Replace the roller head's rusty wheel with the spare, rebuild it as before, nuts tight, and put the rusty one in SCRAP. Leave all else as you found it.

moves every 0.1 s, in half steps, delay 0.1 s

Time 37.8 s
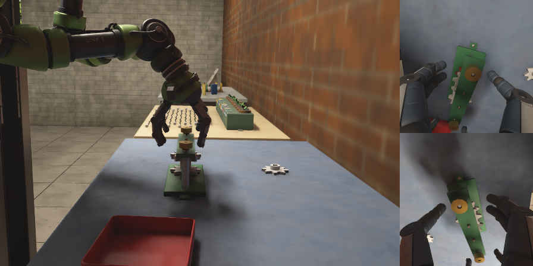C511 R491548479500600500401500515074t500453645i512545647m488545646e402493433 L490549527499600500598501519075t500548645i512456647m488456647e399493567

Lt500499500
Lt500499500
R500500500500502500500t500503496i500496495m500495494 L500500500t500496497i500504495m500504495
R503502500500514500500t500512485i500488485m500487484 L504502502500508500500t500488486i500512485m500512485
R507504499500528500500t500512485i500488485m500488486 L508504501499516498500t500488485i500512485m500512485
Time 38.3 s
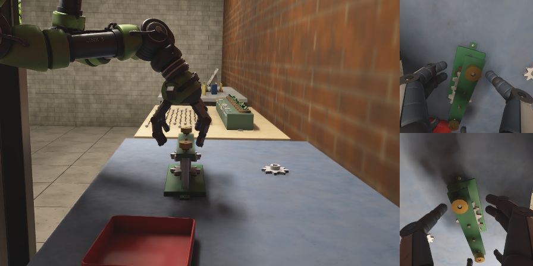C511 R491548478500600500401500516067t500457643i512541644m488541643e402493434 L490549526499600500598500519067t500543644i512459644m488459644e399493567

R511510498499540498500t500511489i500490490m500490491 L511508501499522498500t500489488i500510489m500510489
R513514497499544498500t500511495i500490496m500490497 L514514501499524498500t500490495i500510496m500510496
R515520495500534500500t500510499i500490499m500490499 L514520501t500490498i500510499m500510499
R513522497t500512499i500488499m500489499 L513522502t500488500i500511500m500511500
R509520498t500503499i500497499m500498499 L508520501500504500500t500497498i500502499m500502499
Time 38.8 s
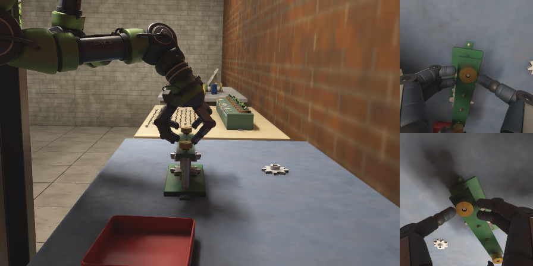C511 R494551478500600500408500538030t500476630i512523631m488523631e406494436 L493551527500600500600500507031t500525630i512477631m488477631e399493566

R504516499t500503498i500498499m500498499 L504514502t500495497i500503498m500503498
Lt500493495i500505497m500504497
Rt500505498i500496499m500496499 Lm500505498
Ri500495499m500496499 Lt500493497i500506498m500506498
Rt500505499m500495499 L500502500t500494498
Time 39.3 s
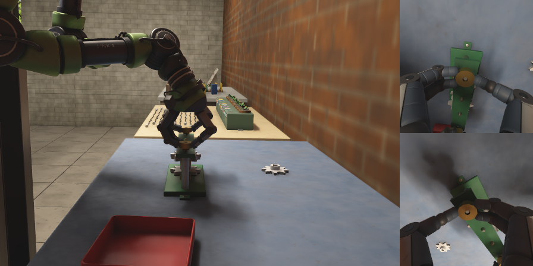C511 R495553478500600500408500540023t500479628i512521630m488520630e407495437 L493553527500600500600500506022t500519627i512480629m488480629e400494565

Ri500495499 Li500507498
Rt500505498
Rt500506498i500494498m500494498
R499502498498498501500t500507497 L500502500502498499500
R499502498498484501500 L500502500502484499500
R500502500499470498500i500493497m500493497 L500502500500470500500
R499500498500456500500t500508496 L500502500500456500500
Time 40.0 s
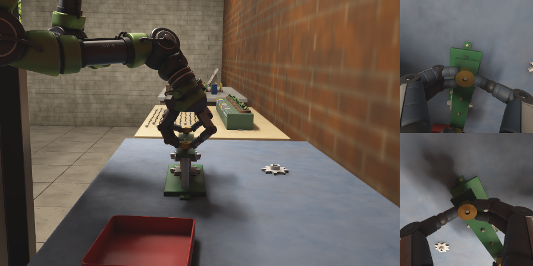C511 R495553478500600500407500537022t500480628i512520630m488519630e407495437 L493553527500600500600500509022t500519627i512480630m488480629e400494565

R499500498499450498500 L500502500499450498500
R499500498500448500500 L500502500502448499500
R500498500500450500500t500506498 L500500500500450500500
R500490500502462499500t500507497 L500490500500462500500
R500480500i500492497m500492497 L500480500
